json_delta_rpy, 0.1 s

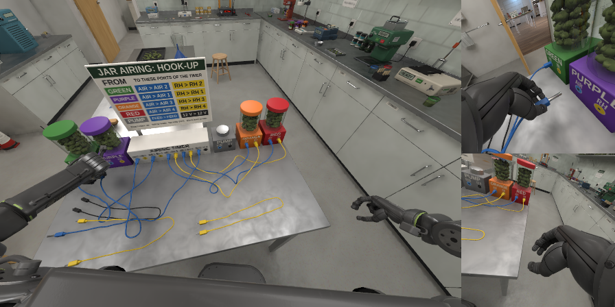R 331 -399 144, 3 37 -93, 100 -10 0, 21, tips 12 22 104, 20 56 105, 5 56 105, -9 34 55, -18 32 50. L 451 597 73, 37 8 -93, 24 -97 1, 8, tips 13 -29 104, 20 -50 105, 4 -49 105, -8 -36 47, -18 -35 43. Base. Head 4 50. Camera 128 6 653, 64 4 -77, 7 -100 0

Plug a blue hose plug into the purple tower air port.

{"left": {"position": {"x": 4.2, "y": 1.4, "z": -2.6}, "rotation": {"roll": 0.2, "pitch": 0.1, "yaw": -0.1}, "grip": 0.00}}
